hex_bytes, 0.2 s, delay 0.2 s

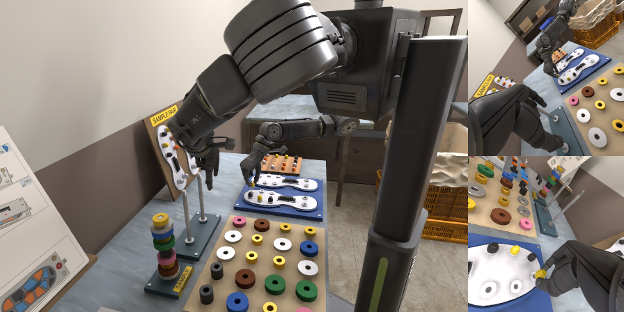R 49 509 913, 1 100 1, -83 1 -56, 5, tips 13 27 104, 13 51 104, 6 38 52, -9 35 47, -18 35 43. L -64 335 630, 0 100 0, -14 0 -99, 38, tips 13 -5 104, 12 -73 105, 5 -36 63, -9 -33 55, -18 -33 50. Base. Camera 572, -1 40 92, 100 3 0

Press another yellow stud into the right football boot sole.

804801804800800800FFF80080080080080080080080080080080080080080080080080080080080080088F800800800800800800800800800800800800800800800800800800
